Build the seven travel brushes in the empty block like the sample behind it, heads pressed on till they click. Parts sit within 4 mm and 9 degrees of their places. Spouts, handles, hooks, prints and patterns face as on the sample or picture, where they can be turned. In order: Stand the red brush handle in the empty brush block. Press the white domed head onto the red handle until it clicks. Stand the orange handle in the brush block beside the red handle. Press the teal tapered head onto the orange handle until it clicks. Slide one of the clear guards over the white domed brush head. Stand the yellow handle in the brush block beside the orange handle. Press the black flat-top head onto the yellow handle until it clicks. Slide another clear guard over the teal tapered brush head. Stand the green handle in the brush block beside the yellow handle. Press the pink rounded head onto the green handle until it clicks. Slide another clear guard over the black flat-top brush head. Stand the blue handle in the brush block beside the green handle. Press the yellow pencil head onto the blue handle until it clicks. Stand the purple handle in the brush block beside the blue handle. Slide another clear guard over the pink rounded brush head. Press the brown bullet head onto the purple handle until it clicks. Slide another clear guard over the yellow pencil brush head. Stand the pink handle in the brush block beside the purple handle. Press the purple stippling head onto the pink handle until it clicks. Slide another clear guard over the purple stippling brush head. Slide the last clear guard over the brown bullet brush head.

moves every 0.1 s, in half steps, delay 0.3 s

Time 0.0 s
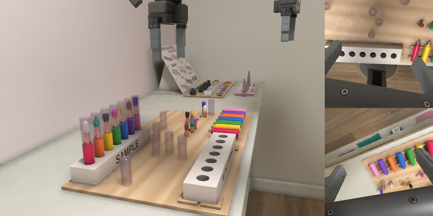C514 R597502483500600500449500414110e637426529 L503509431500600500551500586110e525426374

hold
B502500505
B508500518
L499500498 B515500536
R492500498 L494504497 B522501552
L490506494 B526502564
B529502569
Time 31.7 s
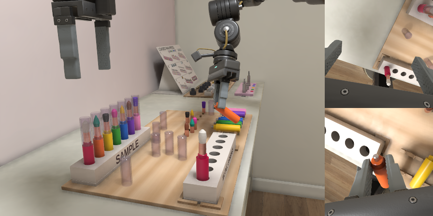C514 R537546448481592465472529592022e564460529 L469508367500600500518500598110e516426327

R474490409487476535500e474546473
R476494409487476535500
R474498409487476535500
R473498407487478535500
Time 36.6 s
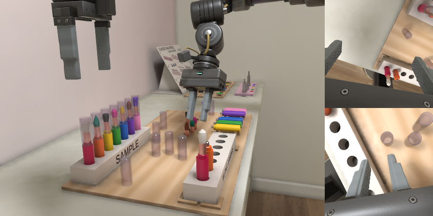C514 R518548430480592466418503558028e547465510 L469509367500600500518500598110e516426327

R501500596536504474500
R501502598538506474500
R500502594536504474500e482474461
R500510592536504474500e478474449
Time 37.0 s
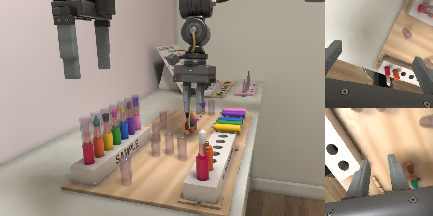C514 R518548449495599489421503561028e546455507 L469508366500600500518500598110e516426327

R501532575532504477500e472496440
R499550557529504480500
R500554533520502486500
R499540515
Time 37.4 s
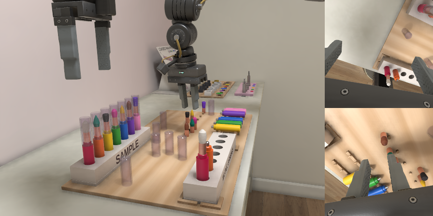C514 R518549467512598512423502564028e543450501 L469509367500600500518500598110e516426327

R501520504504500499500
hold
R502500500
hold
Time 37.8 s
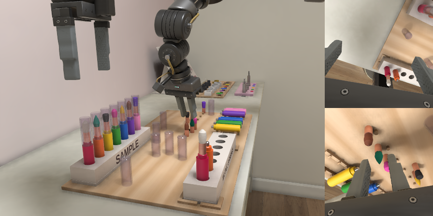C514 R518558473521595523424501565028e538455492 L469509366500600500518500598110e516426327

hold
R502508500
R504520501
R507540505
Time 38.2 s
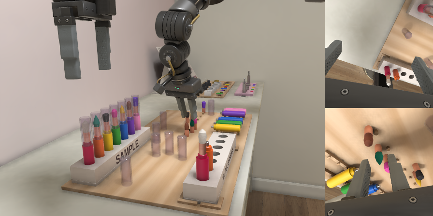C514 R518558473520595524424500565028e538456492 L469508367500600500518500598110e516426327

R508554509
R508552509
R503534505
R503516504
